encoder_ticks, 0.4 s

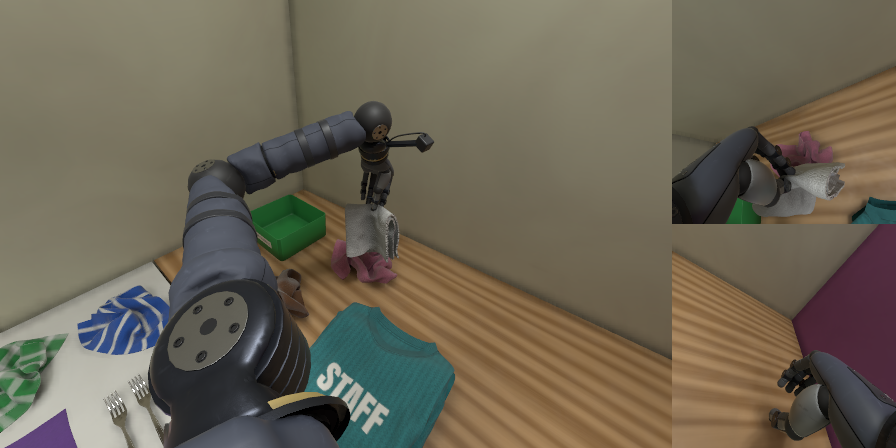R joints 63 93 -82 144 29 -57 75, 410 -320 162, 17 -2 -98, 98 -5 17, 30, tips 15 24 124, 21 69 125, 4 70 125, -12 70 122, -27 72 109. L joints 104 89 -87 101 75 -90 48, 443 537 288, -17 -14 -97, -76 -61 22, 0, tips 7 -35 124, 22 -48 125, 7 -53 127, -13 -48 122, -28 -49 109. Torso joints 706. Base. Head 63 35. Camera 90 78 635, 37 73 -58, 89 -45 0
2766,3101,1110,3684,2373,1398,2897,30,15,24,124,21,69,125,4,70,125,-12,70,122,-27,72,109,3228,3064,1056,3196,2901,1020,2597,0,7,-35,124,22,-48,125,7,-53,127,-13,-48,122,-28,-49,109,706,0,0,2048,2765,2452

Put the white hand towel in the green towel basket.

2766,3101,1110,3683,2373,1398,2897,30,15,24,124,21,70,125,4,70,125,-12,70,122,-27,72,109,3214,3104,1080,3113,2863,982,2638,0,20,-77,102,19,-30,114,5,-39,119,-11,-42,119,-28,-49,109,706,0,0,2048,2765,2452
